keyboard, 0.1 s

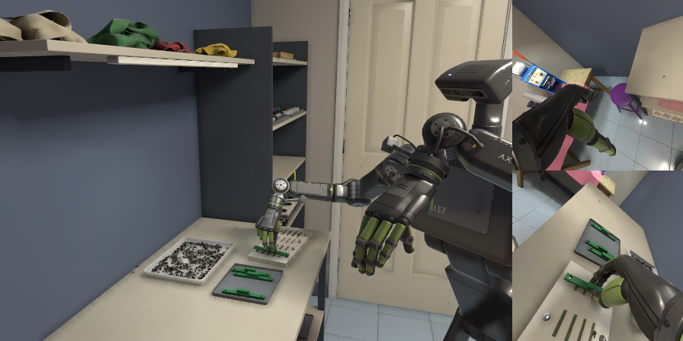R 51 611 1311, 0 100 -1, -46 -1 -89, 7, tips 15 36 124, 24 58 125, 7 58 125, -10 43 55, -22 42 51. L 216 301 611, 0 100 0, 88 0 48, 96, tips 15 12 123, 21 -106 124, 4 -106 125, -13 -107 122, -28 -104 102. Base. Camera 662, 0 24 97, 100 1 0

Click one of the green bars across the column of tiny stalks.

R> r1 x7
